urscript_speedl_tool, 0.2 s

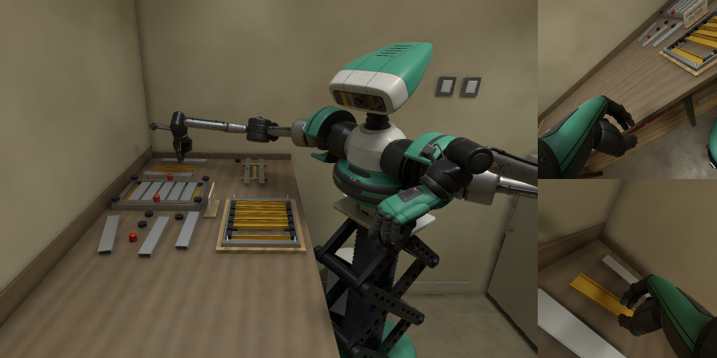R -386 513 1466, -1 100 0, -10 0 99, 15, tips 15 32 124, 24 62 125, 6 62 125, -10 41 66, -22 39 60. L 254 378 591, 1 100 1, 100 -1 5, 16, tips 15 -31 125, 23 -61 126, 7 -62 126, -10 -40 66, -21 -39 59. Base. Camera 573, 1 38 93, 100 -3 0

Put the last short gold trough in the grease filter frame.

speedl(in_tool([0.009, 0.004, 0.092, 0.00, 0.00, 0.00]), a=5) # right
rq_move(214) # right
set_thumb([0.000, 0.000, 0.000]) # right
set_index([0.000, 0.000, 0.000]) # right
set_middle([0.000, 0.000, 0.000]) # right
set_ring([0.000, 0.000, 0.000]) # right
set_little([0.000, 0.000, 0.000]) # right
speedl(in_tool([0.000, 0.000, 0.000, 0.00, 0.00, 0.00]), a=5) # left
rq_move(213) # left
set_thumb([0.000, 0.000, 0.000]) # left
set_index([0.000, 0.000, 0.000]) # left
set_middle([0.000, 0.000, 0.000]) # left
set_ring([0.000, 0.000, 0.000]) # left
set_little([0.000, 0.000, 0.000]) # left
set_base([0.000, 0.000, 0.00])
